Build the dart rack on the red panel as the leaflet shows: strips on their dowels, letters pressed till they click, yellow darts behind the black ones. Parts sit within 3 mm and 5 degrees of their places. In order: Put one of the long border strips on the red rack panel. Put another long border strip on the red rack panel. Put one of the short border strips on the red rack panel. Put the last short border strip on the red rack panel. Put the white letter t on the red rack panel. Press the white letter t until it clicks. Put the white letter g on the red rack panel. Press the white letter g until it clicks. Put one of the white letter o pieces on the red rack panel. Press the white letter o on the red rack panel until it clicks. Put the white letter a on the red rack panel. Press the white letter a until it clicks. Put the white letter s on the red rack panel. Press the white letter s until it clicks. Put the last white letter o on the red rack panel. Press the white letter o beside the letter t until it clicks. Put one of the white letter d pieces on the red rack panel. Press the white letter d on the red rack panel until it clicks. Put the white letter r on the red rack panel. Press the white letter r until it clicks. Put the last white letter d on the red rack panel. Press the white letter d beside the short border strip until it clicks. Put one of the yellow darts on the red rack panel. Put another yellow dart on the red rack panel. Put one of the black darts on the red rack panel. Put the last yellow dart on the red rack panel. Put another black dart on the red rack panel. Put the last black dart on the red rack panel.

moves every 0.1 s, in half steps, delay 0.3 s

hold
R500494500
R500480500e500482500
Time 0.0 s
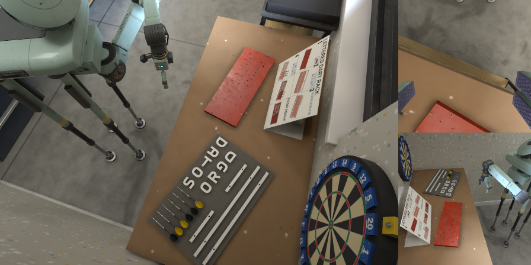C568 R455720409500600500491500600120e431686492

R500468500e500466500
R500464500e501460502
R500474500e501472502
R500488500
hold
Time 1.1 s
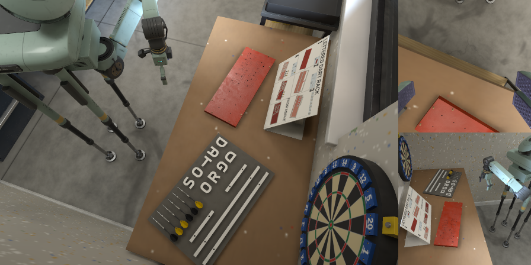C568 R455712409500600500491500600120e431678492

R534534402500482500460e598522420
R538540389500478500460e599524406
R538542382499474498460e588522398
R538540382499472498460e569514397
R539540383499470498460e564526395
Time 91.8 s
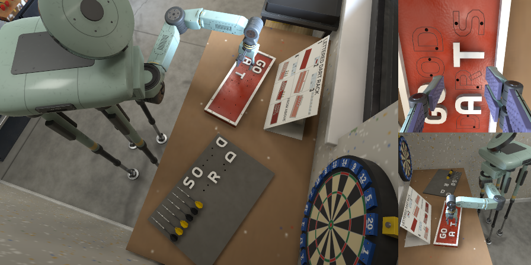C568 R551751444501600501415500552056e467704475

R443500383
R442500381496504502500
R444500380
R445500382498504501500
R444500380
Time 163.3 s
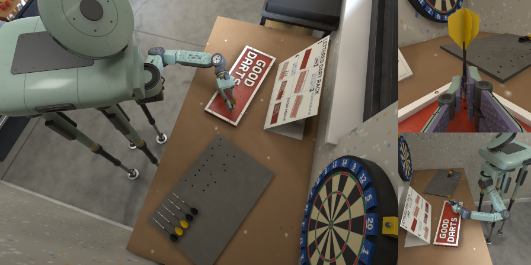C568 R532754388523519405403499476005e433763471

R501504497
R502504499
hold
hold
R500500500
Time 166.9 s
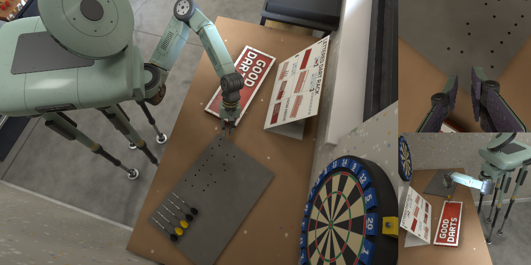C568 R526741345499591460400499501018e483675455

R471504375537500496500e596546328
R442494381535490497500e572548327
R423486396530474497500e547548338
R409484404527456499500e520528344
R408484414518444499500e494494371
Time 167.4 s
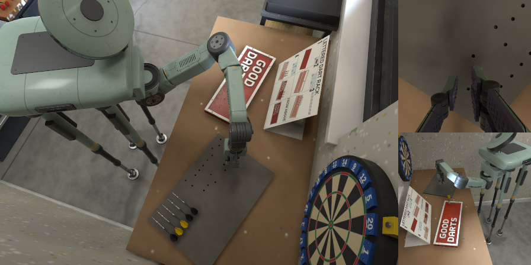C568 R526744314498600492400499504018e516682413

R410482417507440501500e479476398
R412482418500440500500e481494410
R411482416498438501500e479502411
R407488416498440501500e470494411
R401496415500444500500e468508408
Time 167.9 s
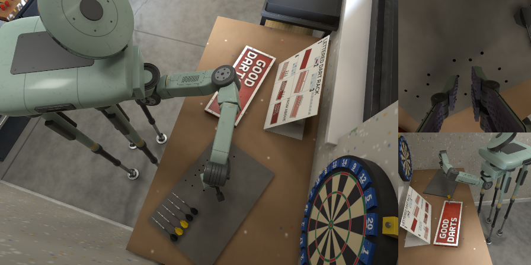C568 R505740293497600509406500467018e520685377

R400520420500458500500e469524410
R402546428498472501500e469528417
R415562448497486499500e475526436
R432570466
R453564480
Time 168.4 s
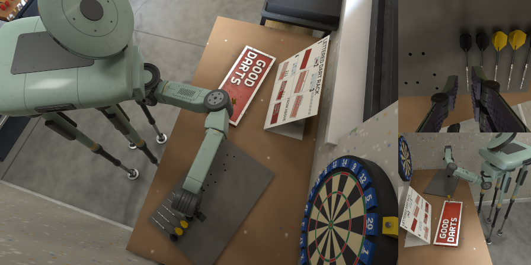C568 R478740269493600507435501424018e512687352

R467554489
R481530494
hold
hold
hold
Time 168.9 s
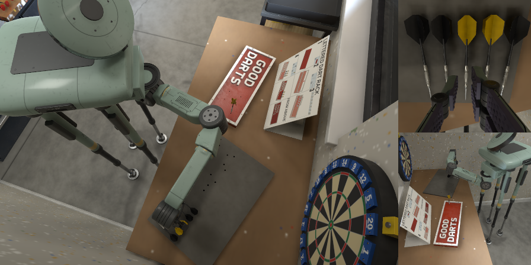C568 R463755262494600506438500422018e507694340

R500500500
hold
R500510500
R500522500
R500528500
R500528500
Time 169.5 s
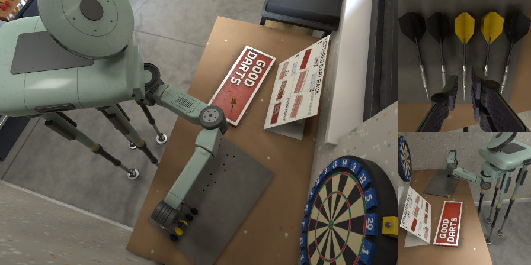C568 R463756262493600505438500422018e507694339

R500524500
R500520500
R500514500
R500508500
R502504499
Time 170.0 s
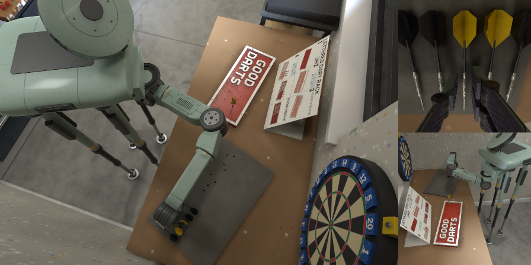C568 R463762262493600505438500422018e508697339

hold
R500500500501500502482
hold
R500500500500500500500
hold
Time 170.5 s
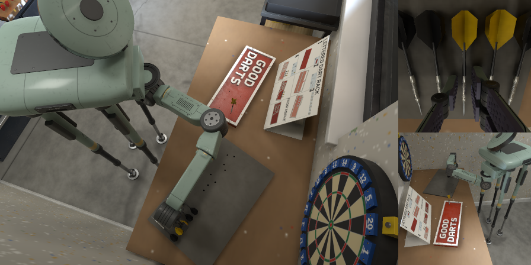C568 R463764261493600505438500422018e508698339

hold
hold
hold
hold
hold
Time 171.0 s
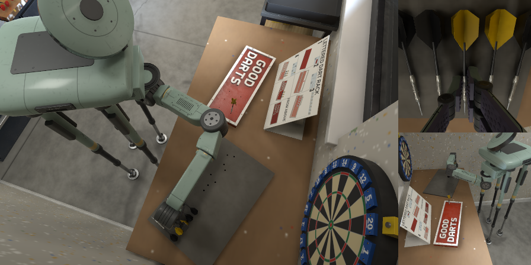C568 R463764261493600505438500422006e508698339

hold
R501482502
R504460500
R522438495
R543426491
R561410487500498500500
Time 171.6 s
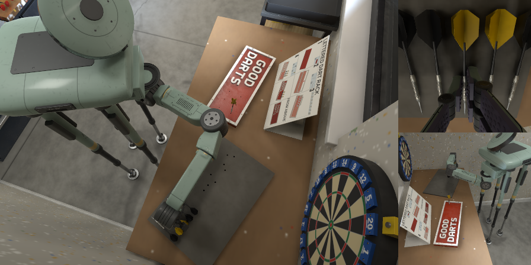C568 R463763262493600505438500422005e508698339

R572398490
R583400498500496500500
R593412511502496499500
R603438531502496499500
R610464552500496500500
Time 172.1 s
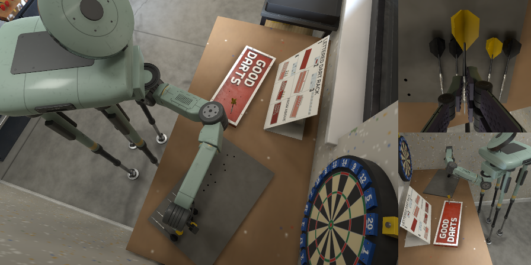C568 R475742259493600505438499421005e507689342

R606494570500496500500
R600514580502496499500
R598526584502496499500
R599528587500494500500
R599528587500494500500
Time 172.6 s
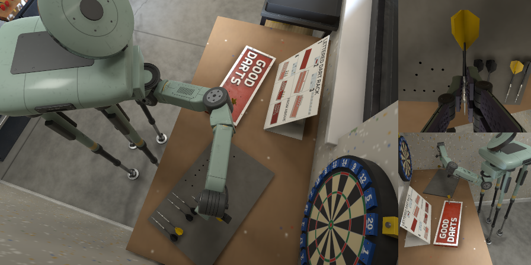C568 R499728267492600505441499419005e513685355

R598528584502496499500
R598530584498496492500
R597528582491496484500e513516595
R599526585485494476500e507516610
R598526584482494471500
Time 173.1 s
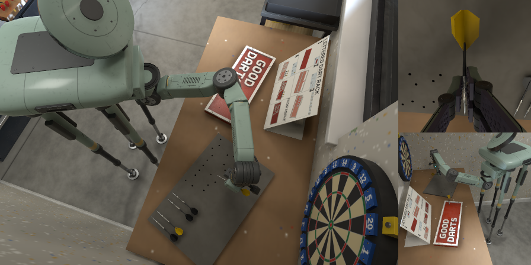C568 R528735292492600504445499416005e521688378

R599526587479494466500
R593522588478496464500
R583516598476496460500
R570508608477496458500
R553496619476494456500
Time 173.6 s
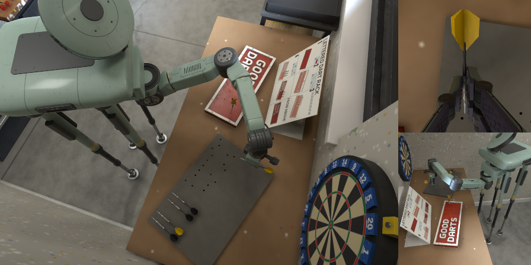C568 R554742314514599491449500414005e522692407

R536488621476496456500e418542647
R522480625476496456500
R511474630476496456500
R505472631476496456500
R504472625477498458500
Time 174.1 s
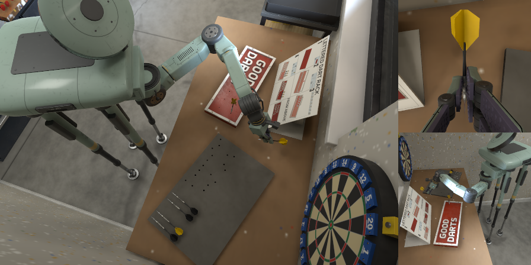C568 R571743343550582473453500412005e508699444

R505474627478508460500
R501476615479522466500e349566561
R497484590484528475500
R494490569489526483500e414508522
R496492555489526488500e451548506
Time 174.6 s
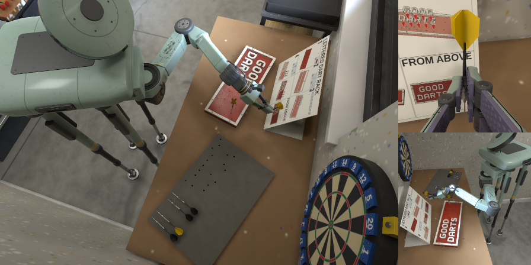C568 R572736377577549458452499412005e472721475

R491494555489530488500e467614493
R471504552487538489500e477658474
R447516549486546487500
R424528528488554491500
R405542506493560495500
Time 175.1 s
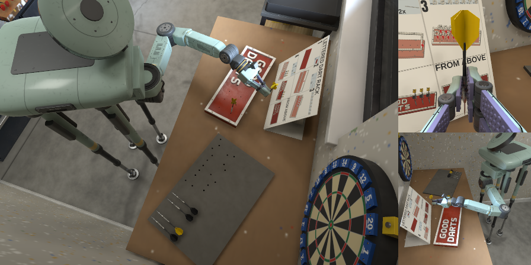C568 R571733396570530435432499427005e451735479

R405548488496554497500
R410548481498546501500
R430538481501530502500
R449530486
R470518491
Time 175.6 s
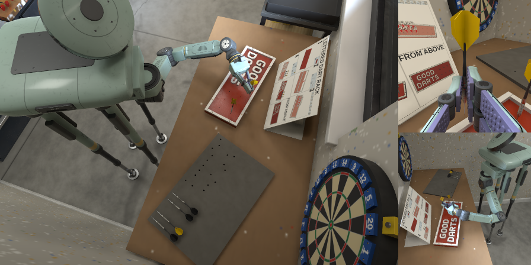C568 R551740403536517408407500463005e446764470

R485510494
R494506497
hold
hold
hold
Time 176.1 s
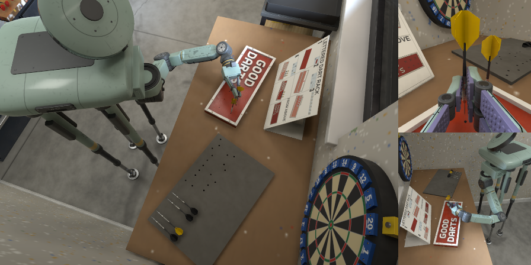C568 R539746400524517405403499475005e441769467

Re498486508
Re493466520
Re488448529
Re487444530
Re489444526
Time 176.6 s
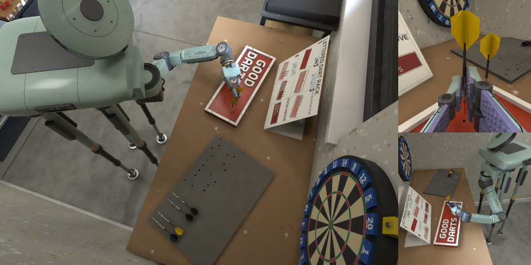C568 R539747399524518404403499476005e441768468

Re494456519
hold
hold
hold
R500502500
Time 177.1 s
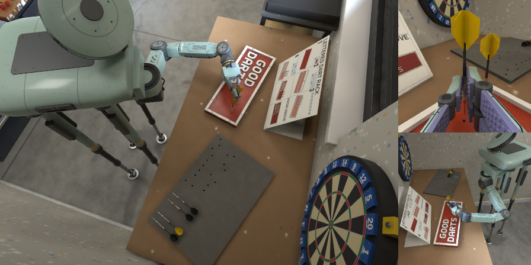C568 R539747399524518405403499476005e438755475

R500506500502500499500
R500510500
R500512500502500499500
R500512500
R500510500
R500508500
